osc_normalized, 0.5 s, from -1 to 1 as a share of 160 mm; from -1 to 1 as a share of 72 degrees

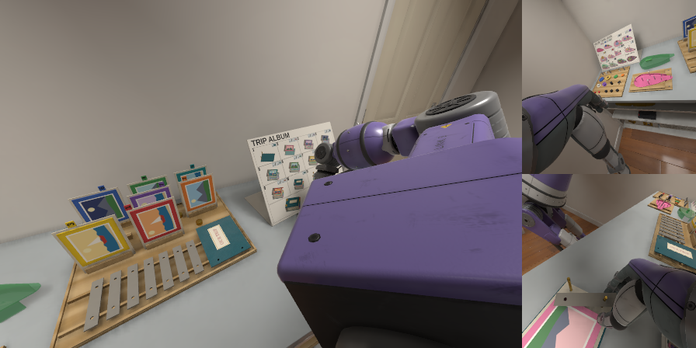R 128 -545 36, -35 -1 -93, 44 88 -18, 31, tips 15 24 125, 21 70 126, 4 70 125, -13 71 122. L 290 380 362, 0 0 -100, -100 0 0, 96, tips 15 12 123, 21 -106 124, 4 -106 125, -13 -107 122. Base. Head -65 30. Camera 140 -82 464, 36 -79 -50, -91 -42 0

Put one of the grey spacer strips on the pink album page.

[0.018, 0.038, -0.004, 0.000, 0.000, 0.000, 0.01, 0.000, -0.030, 0.000, 0.000, 0.031, 0.000, 0.000, 0.033, -0.005, 0.000, 0.033, 0.000, 0.000, 0.000, 0.000, 0.000, 0.000, 0.000, -1.00, 0.000, 0.000, 0.000, 0.000, 0.000, 0.000, 0.000, 0.000, 0.000, 0.000, 0.000, 0.000, 0.000, 0.000, 0.000, 0.000, 0.000]
